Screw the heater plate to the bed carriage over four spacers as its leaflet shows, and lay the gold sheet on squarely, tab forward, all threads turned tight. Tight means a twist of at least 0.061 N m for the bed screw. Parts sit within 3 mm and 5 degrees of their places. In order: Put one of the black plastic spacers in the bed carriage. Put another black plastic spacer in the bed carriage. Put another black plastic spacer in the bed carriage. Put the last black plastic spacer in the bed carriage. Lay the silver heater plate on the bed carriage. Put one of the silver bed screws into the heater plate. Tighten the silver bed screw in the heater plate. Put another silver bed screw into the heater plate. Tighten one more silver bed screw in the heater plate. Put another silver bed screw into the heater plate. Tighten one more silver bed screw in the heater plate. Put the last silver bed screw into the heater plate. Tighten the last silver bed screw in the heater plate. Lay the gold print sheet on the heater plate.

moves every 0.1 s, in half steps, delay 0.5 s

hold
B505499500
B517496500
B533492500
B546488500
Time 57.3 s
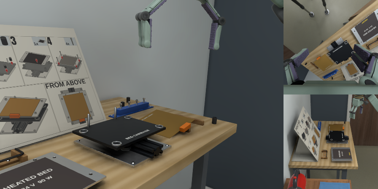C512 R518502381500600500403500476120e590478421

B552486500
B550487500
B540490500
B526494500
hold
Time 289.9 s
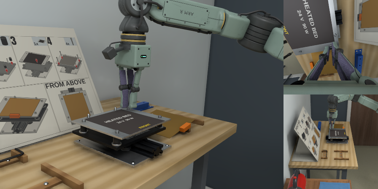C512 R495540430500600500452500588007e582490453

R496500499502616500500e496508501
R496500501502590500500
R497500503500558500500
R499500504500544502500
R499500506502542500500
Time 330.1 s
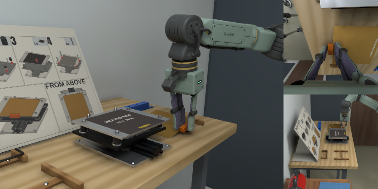C512 R531553432511598514423499564016e604498467

R500476500
R500448500498500502500
R498426498488498510500
R494418490480496516500
R480434467483496515500
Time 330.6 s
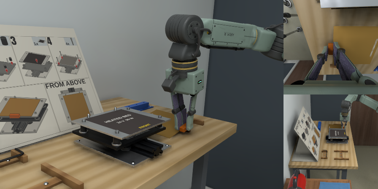C512 R531553432511598514423499564014e604498467

R464458439488496510500
R450482420493498505500
R447494415
R447500413500500502500
R449502413
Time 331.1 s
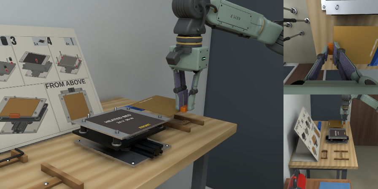C512 R530536429502600503422499562014e607494467

R451502416
R453502422
R464508441
R479512465
R493510486
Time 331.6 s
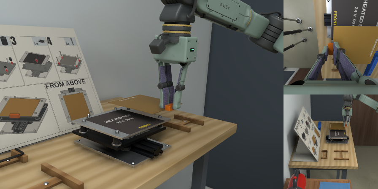C512 R516533407500600501421500562014e589491457

R499504496
R500500500
hold
hold
hold
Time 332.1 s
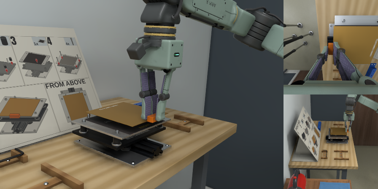C512 R509536394500600501421500562014e578490450

hold
R500506500
R500514500
R498516502
R498512502
R495508503
R495504503
R497504503
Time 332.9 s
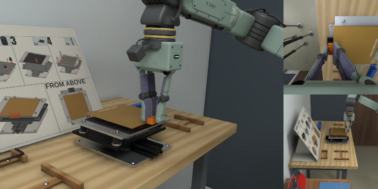C512 R509537394500600500421500561014e578491450

R500504502
hold
R500502500500500500500
hold
hold
